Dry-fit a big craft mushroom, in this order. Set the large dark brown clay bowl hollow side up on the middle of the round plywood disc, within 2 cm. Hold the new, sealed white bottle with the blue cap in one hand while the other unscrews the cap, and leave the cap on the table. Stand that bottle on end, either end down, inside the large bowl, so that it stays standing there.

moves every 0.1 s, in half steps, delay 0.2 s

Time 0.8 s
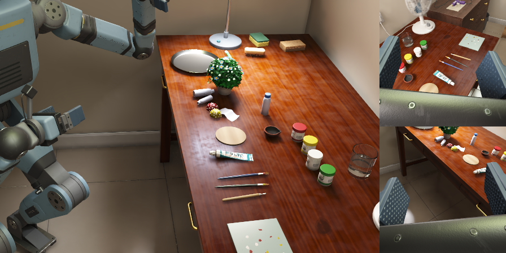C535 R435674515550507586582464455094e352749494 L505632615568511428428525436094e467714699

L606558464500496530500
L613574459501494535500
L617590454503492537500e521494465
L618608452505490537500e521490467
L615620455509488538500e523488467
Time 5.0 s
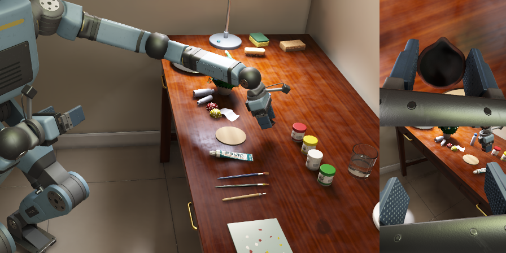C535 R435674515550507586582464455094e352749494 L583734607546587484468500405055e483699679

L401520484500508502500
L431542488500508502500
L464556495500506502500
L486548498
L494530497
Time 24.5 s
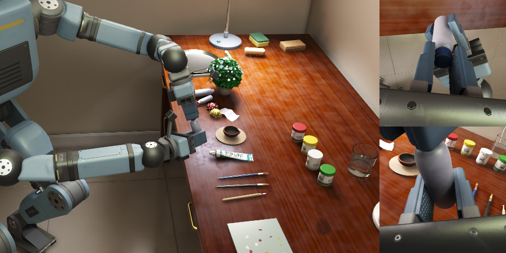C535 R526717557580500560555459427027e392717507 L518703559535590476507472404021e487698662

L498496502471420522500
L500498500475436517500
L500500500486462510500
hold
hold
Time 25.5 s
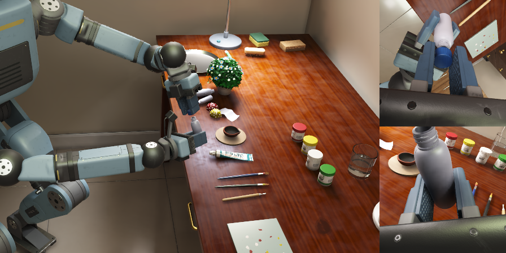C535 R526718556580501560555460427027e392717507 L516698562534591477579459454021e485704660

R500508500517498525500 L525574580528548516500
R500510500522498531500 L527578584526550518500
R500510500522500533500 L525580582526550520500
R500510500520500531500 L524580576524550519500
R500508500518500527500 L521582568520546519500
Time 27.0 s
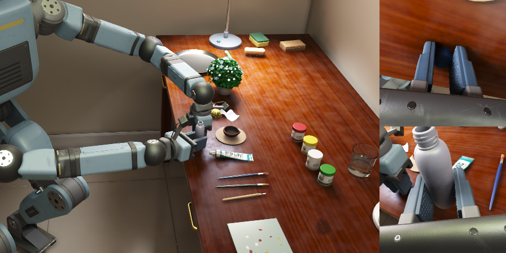C535 R526721557578514562562500422027e394708501 L526750597500600500530500405021e477709684

L500502500500500500519
hold
hold
hold
L500494500
L500474500
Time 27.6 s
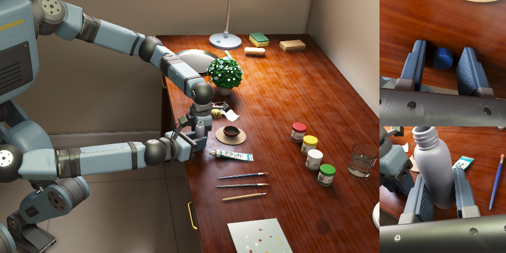C535 R526721557578514562562500422027e394708501 L526750597500600500530500405040e477709684

L500452498
L501424494499510496503
L502404488495520491500
L502392482493528489500
L501388478494534487500
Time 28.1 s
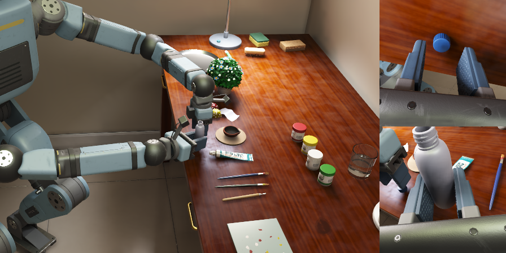C535 R526721557578514562562500422027e394708501 L526740596501600499527499404043e479706684

L502388474492538483500
L500392468493540481504
L501402450495542479500
L500418429497544477500
L498446413497544477500
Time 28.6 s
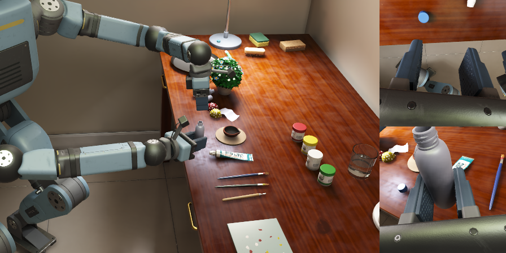C535 R526721557578514562562500422027e394708501 L527706588516598489489491401047e485694679

L499470407499540478500
L499492403499534478500
L497504405499530480503
L496510425500522486500
L499508449501514490500
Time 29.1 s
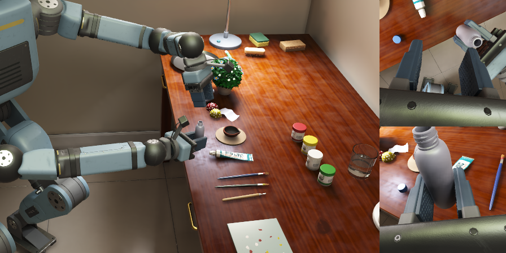C535 R526721557578514562562500422027e394708501 L527695566529593480454495411047e489691664

L499504476
L501502494498502498500
hold
hold
hold
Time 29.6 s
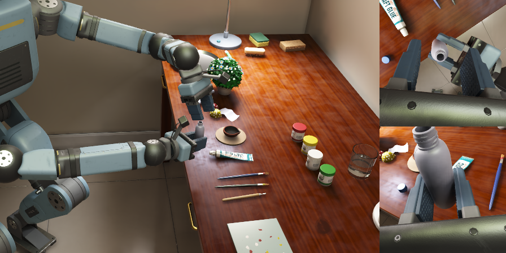C535 R526721556578514562562500422027e394708501 L526697554534591476443500418050e490692655

R500500500 L500500500
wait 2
L498520500500500500497
L498540500500500500493
L500548500
L500548500500500500495
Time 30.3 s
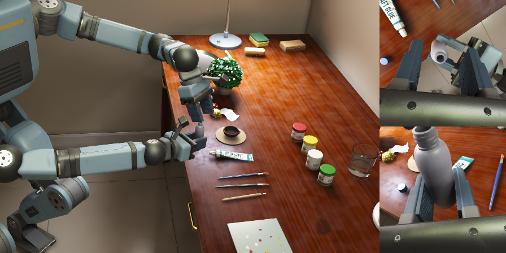C535 R526721557578513562562500422027e394708501 L526700554534591476443500418043e490693656

L500544502
L500534502
L500520500
hold
hold
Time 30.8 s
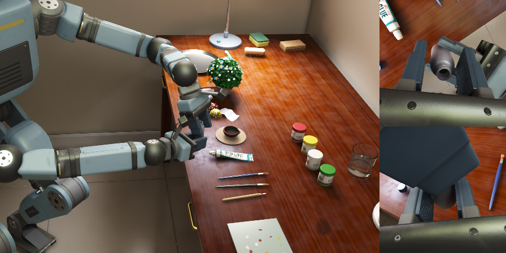C535 R526721557578514562562500422027e394708501 L526711554534591476443500418038e488698658

L500500500500500500486
L500500500
hold
hold
hold
hold
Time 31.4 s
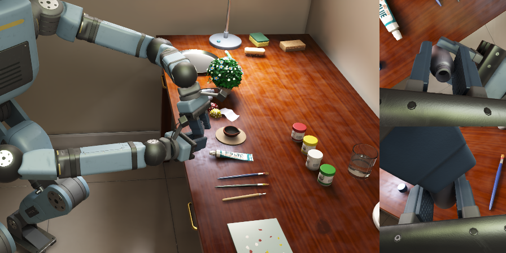C535 R526721557578514562562500422027e394708501 L526712554534591476443500418027e488698658

R500500500500500500521
hold
hold
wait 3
R491498493500500500504 L507496507500500500504
R478496483 L522492519
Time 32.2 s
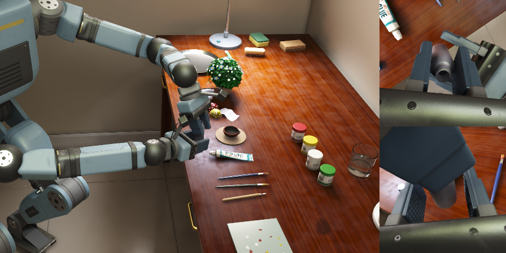C535 R526721557578514562562500422048e394708501 L526711554534591476443500418027e488698658

R462492470500500500504 L535490537500498500500
R449490459e463492418 L543496556500494500500
R440490451 L548504575500490500500
R436490451 L552508590500486500500
R443490458 L555510599500486500500
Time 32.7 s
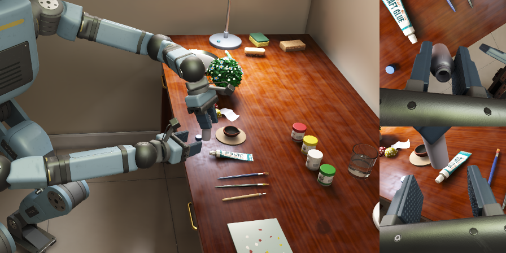C535 R518719550578514561562500421056e388708488 L533710562535591477445500417027e488696664

R458490466500498500500 L557512599500486500500
R474494480 L554518594502486500500
R489498492 L550524588502486500500
L542534575500490500500
L532544557
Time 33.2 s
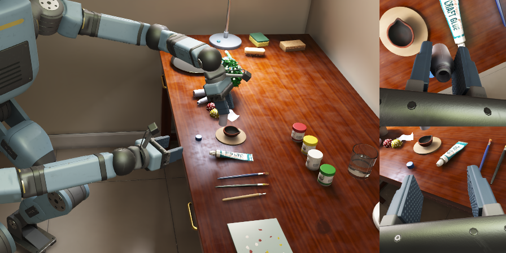C535 R505717540577514562562500422056e378706471 L548713588537591482456500410027e484694682

L523548538500498500500
L517544525
L508532515
L503514506
hold
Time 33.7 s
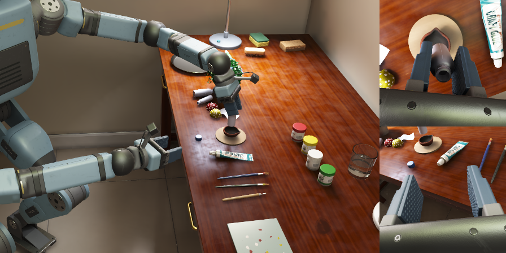C535 R505717540577514562563500422056e378706471 L556725602538591484461500408027e480695690

hold
L500514500
L500528500
L500530500
L500524500
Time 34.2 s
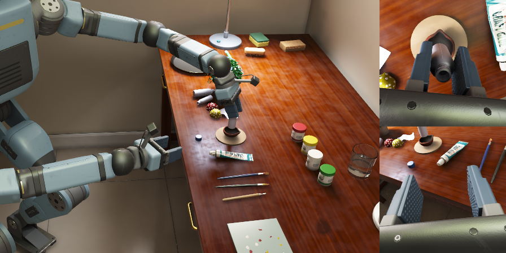C535 R505717540577514562563500422056e378706471 L557728603538591484461500408027e480696691

R500500500 L500518500
L500514500
L500508500
hold
hold
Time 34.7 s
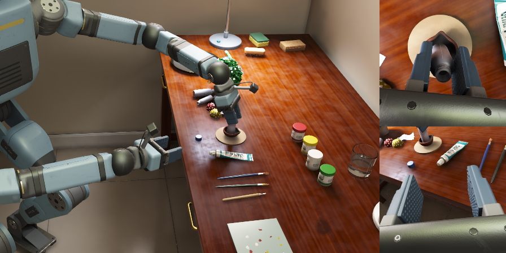C535 R505717540577514562563500422056e378706471 L557734603538591484461500408027e479698691

L498500500500500500521
hold
L500500500
hold
hold
hold
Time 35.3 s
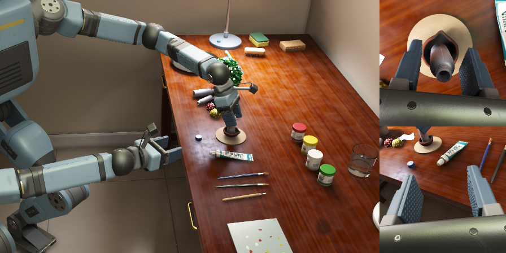C535 R505717540577514562563500422056e378706471 L557734603538591484461500408048e479698691

L498488500500500500504
L492464503
L483440508500500500505
L474424513
L461414517
L446410523
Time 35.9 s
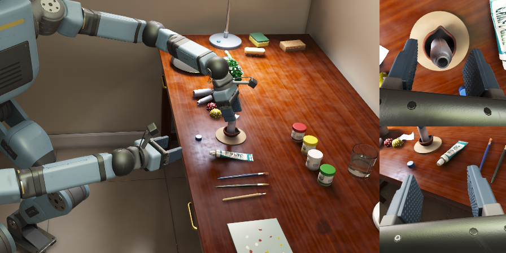C535 R505717540577514562563500422056e378706471 L555727604538591484461500408057e479696692

L444418525500500500503
L457438518
L474466511
L489486505
hold
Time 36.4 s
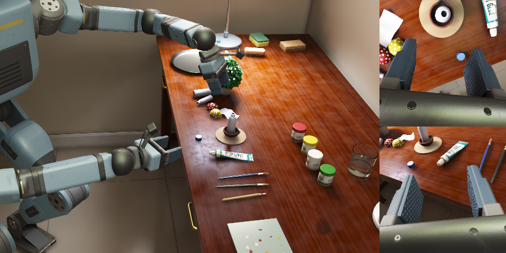C535 R505717540577514562563500422056e378706471 L542705609539591484461500408060e477687702

hold
hold
hold
hold
hold
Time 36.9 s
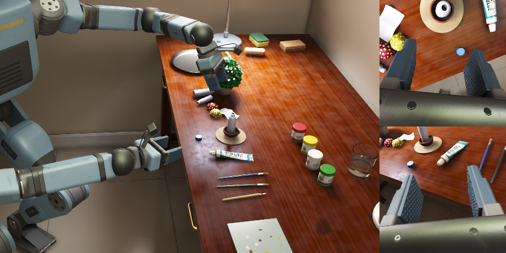C535 R505717540577514562563500422056e378706471 L541703610538591484461500408060e476686703

hold
hold
hold
hold
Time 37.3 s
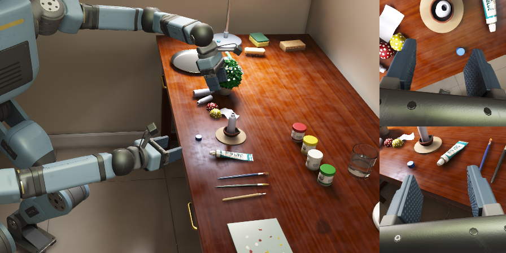C535 R505717540577514562563500422056e378706471 L541703610538591484461500408060e476686703

hold
hold
hold
hold
hold
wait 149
done
